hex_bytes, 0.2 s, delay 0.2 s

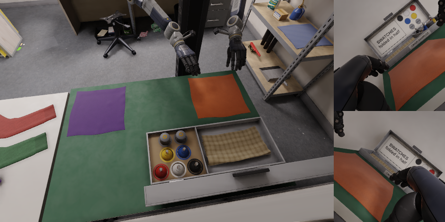R 124 588 616, 24 82 -52, 34 -57 -74, 96, tips 15 -12 123, 21 106 124, 4 106 126, -12 107 122, -28 104 102. L 328 587 647, -5 82 -57, 7 58 81, 96, tips 15 12 123, 21 -106 124, 4 -106 125, -13 -106 122, -28 -104 102. Base. Camera 638, -1 84 54, 100 1 0

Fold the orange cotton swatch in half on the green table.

80A79F8998008008000008008008008008008008008008008008008008008008007FF863897800800800000800800800800800800800800800800800800800800800800800800
